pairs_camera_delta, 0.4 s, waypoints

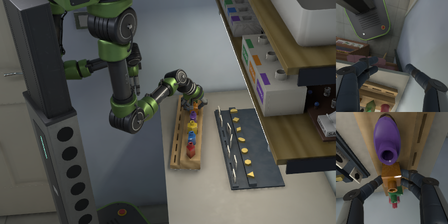R 118 -24 2102, 7 50 86, -100 -1 9, 32, tips 0 -25 145, 12 24 146, -12 24 147. L -157 -110 2160, 5 81 59, -19 -57 80, 60, tips 0 39 145, 12 -38 146, -12 -38 146. Base. Camera 2108, -5 -81 -59

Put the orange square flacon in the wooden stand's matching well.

R: position x=+0 y=+0 z=+1 grip=+7 thumb thumb_x=+0 thumb_y=-4 thumb_z=+0 index index_x=+0 index_y=+4 index_z=+0 middle middle_x=+0 middle_y=+4 middle_z=+0 | L: position x=+0 y=+0 z=+0 grip=+1 thumb thumb_x=+0 thumb_y=+1 thumb_z=+0 index index_x=+0 index_y=+0 index_z=+0 middle middle_x=+0 middle_y=+0 middle_z=+0 | base forward=+0 left=+0 turn_left=+0.0
